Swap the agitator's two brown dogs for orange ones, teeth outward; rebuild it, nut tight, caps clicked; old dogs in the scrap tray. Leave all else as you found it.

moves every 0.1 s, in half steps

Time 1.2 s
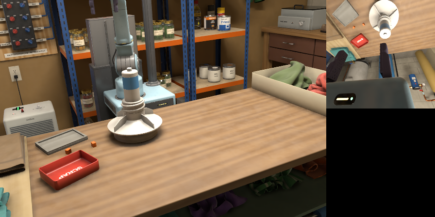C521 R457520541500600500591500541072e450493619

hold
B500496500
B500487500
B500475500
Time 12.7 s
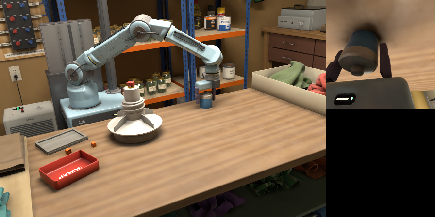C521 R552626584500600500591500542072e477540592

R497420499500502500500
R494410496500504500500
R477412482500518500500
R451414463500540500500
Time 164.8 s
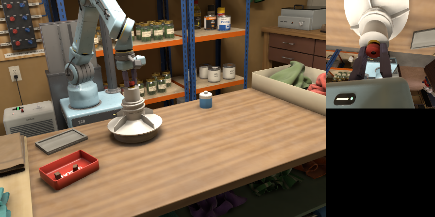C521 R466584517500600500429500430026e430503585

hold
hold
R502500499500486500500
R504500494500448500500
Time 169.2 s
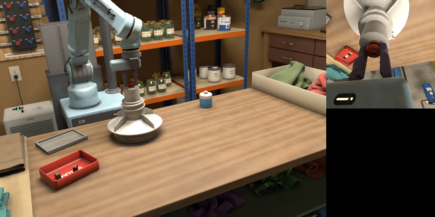C521 R471584520500600500598500520026e420503577

R499498487499606498500
R497498488499610498500
R494498487499608498500
R493498490501608497500
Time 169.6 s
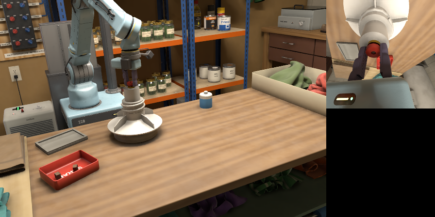C521 R471584518499600500582500442026e424503579

R492498491499608498500
R490498491500608500500
R489498496500596500500
R490498498500590500500
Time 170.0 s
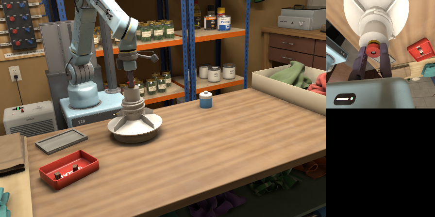C521 R469584516500600500517500401026e427503581

R491498500500576500500
R493498499500560500500
R496498500502548499500
R496498500502538499500
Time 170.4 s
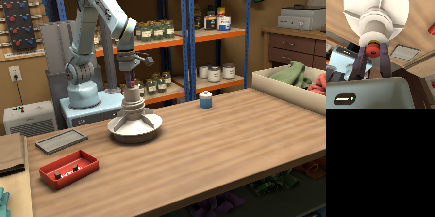C521 R467584516499600500470500405026e429503583

R497500499500526500500
hold
hold
R499498498500504500540
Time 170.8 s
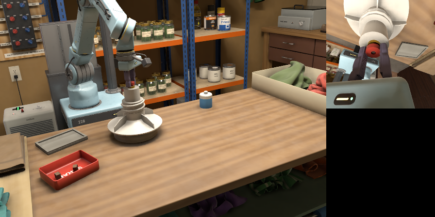C521 R467584517499600500461500408026e429503583

R499498498500502500540
R499498498499502498540
R500502500500502500540
hold
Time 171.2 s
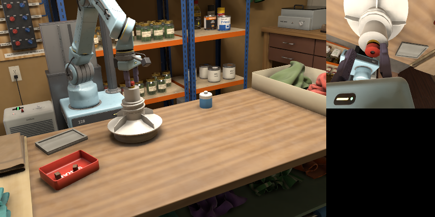C521 R467584516500600500460500409058e429503583

hold
R500498500
R499492498
R498482495
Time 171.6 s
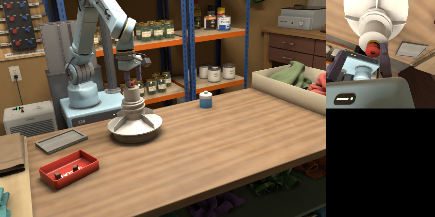C521 R467583516499600500459500409072e429503583

R501470497
R510462507500498500500
R532468528500488500500
R555482546500476500500
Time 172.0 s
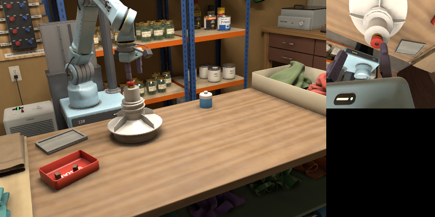C521 R470576518500600500463500407072e428502586

R577498560500454500500
R589508568500434500500
R596516576500420500500
R595522576500418500500
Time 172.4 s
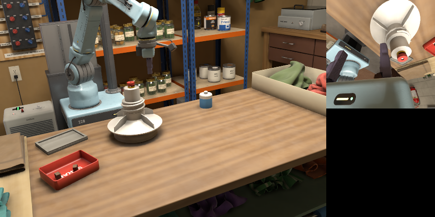C521 R488577533500600500508500400072e433502589

R595528576500416500500
R594530575500418500500
R591532574500418500500e541524493
R594534575500416500500
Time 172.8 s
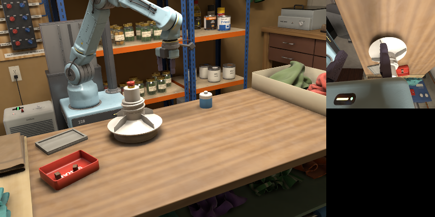C521 R509584550500600500566500425072e442507590

R593538573500416500500
R594540575500416500500
R591544574500414500500
R591546574500414500500
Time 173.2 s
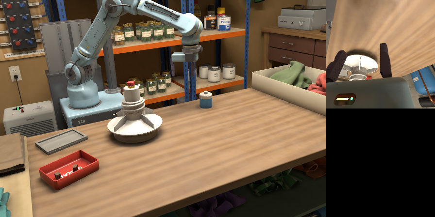C521 R529593566499600500598501481072e455516589

R590550570499418498500
R584554568499424498500
R571558556500444500500
R556562543500466500500
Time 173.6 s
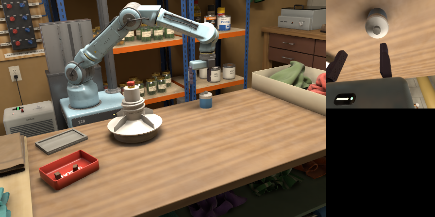C521 R548605581499600500594501535072e470530591

R532552523499484498500
R510540509
R500520500
hold
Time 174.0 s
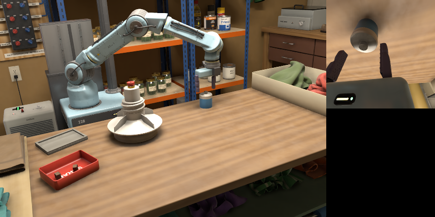C521 R552614584500600500591500542072e474536592

hold
hold
hold
R499514498
R498530496
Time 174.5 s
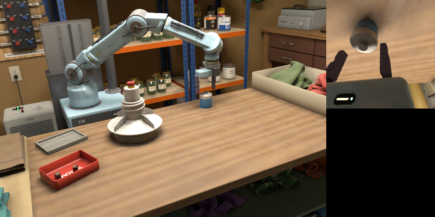C521 R552615584500600499591500542072e474536592

R499548498
R499558498
R497554499
R495540498
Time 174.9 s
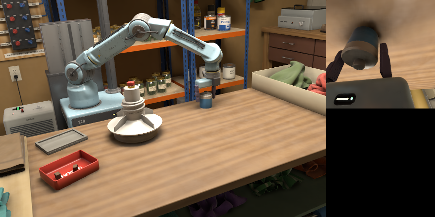C521 R551626584500600500591500542072e477540591

R495524498
R494514496
R495506498
hold
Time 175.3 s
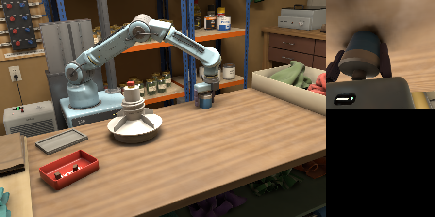C521 R550630583500600500591500542072e477541590

hold
hold
R500500500500500500474
hold
hold
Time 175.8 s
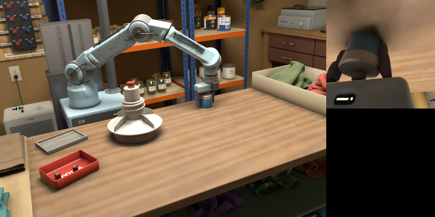C521 R550630583500600500591500542062e477541590

hold
hold
hold
R501492502
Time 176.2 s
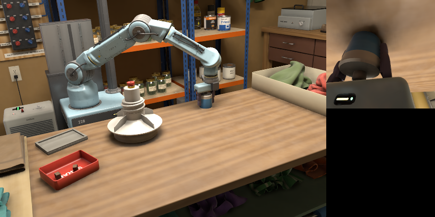C521 R550630583500600500591500542057e477541590

R501482502
R493462494
R479440483
R460426467e454446479
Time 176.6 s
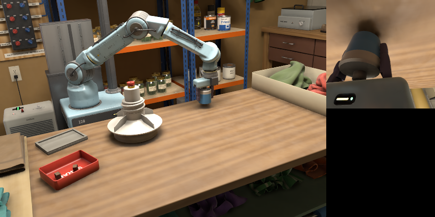C521 R548621581500600499591500542057e473536590

R440424452
R424422437
R420424437
R420430437501500502500
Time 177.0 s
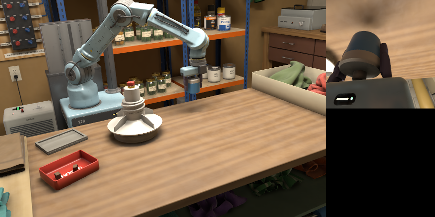C521 R533605569501600500591499542057e458521584

R417432436
R416432434
R416434432
R416438432
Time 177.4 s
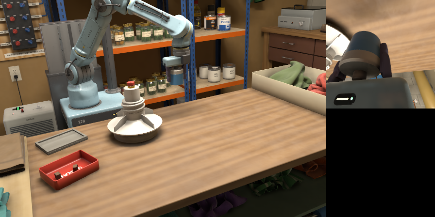C521 R515590555500600500591500542057e442510582

R416438432
R414440433
R413442431
R415446430
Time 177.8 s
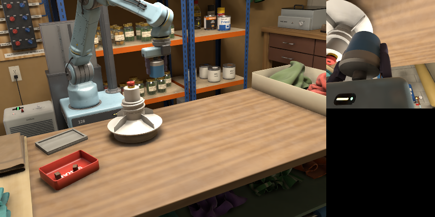C521 R496577540500600500591500542057e428504582

R411450427
R416460434
R432476445
R451496458
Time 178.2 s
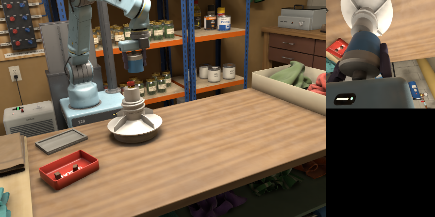C521 R478568525500600500591500542057e419501581

R473518477
R490530491
R499532498
R500522500
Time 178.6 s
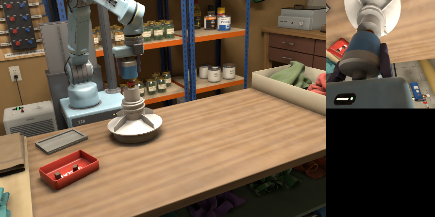C521 R475573522500600500591500542057e418501579

hold
R501502502
hold
hold
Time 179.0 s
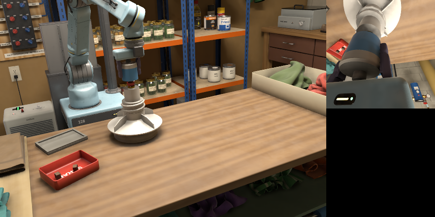C521 R475575522500600500591500542057e419502579

hold
R502512499
R502524499
R501530497
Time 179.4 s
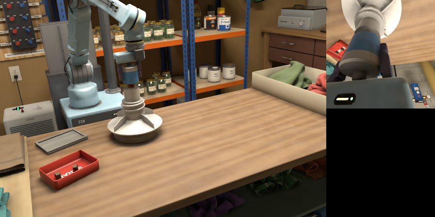C521 R475578522500600500591500542057e419502578

R500528500
R500524500e498506490
R500516500
R500512500
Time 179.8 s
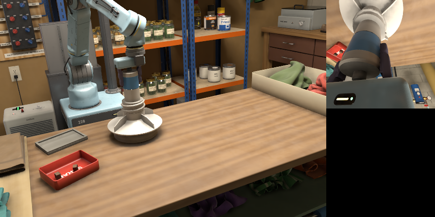C521 R475582522500600500591500542057e419503576

R500514500
R500520500
R500524500
hold
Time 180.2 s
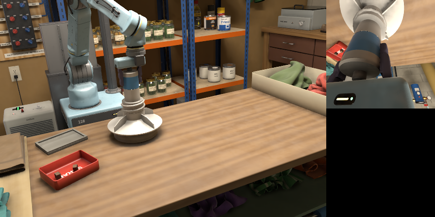C521 R475582522499600498591502542057e420503576

hold
R500528500
R500532500
hold
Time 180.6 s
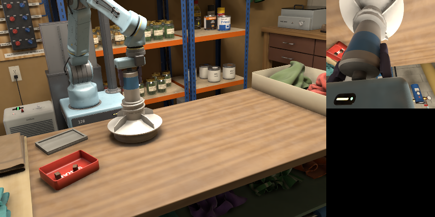C521 R475583522499600499591501542057e420503576

hold
R500520500
R500508500
R500502500
R500498500
hold
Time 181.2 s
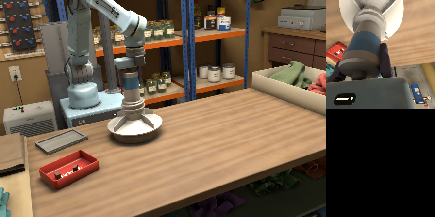C521 R475582522500600499591500542057e419503576

hold
R501498502502500499515
hold
R500498500
hold
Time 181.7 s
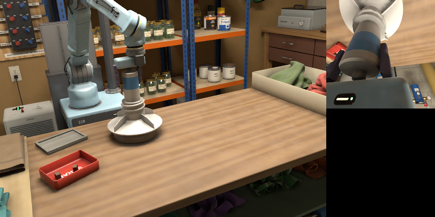C521 R475582522500600500591500542072e419503576

R503496501
R506488504
R508470503
R505446502
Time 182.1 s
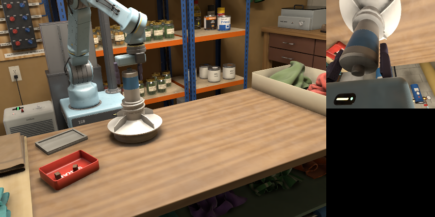C521 R476579523500600500591500542072e419503577

R501426502
R497412503
R490408511
R476416526
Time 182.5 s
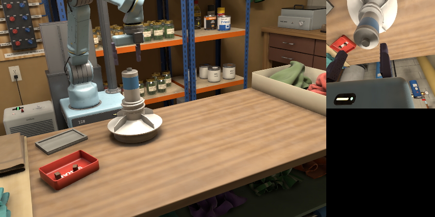C521 R475560524500600500591500542072e417500582

R472438530
R474464526
R485486515
R494496507
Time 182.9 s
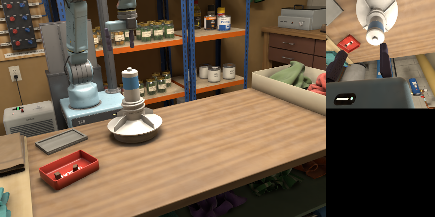C521 R470551529500600500591500542072e413496588

hold
hold
hold
hold
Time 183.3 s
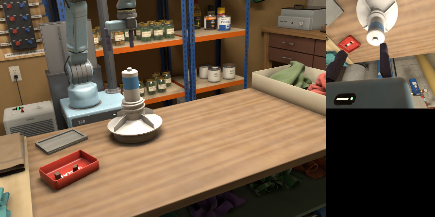C521 R470551529500600500591500542072e413496588

hold
hold
hold
hold
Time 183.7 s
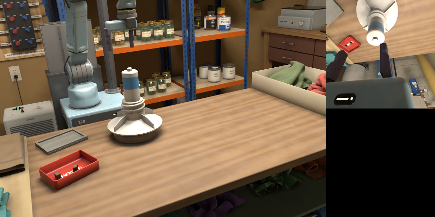C521 R470551529500600500591500542072e413496588

done
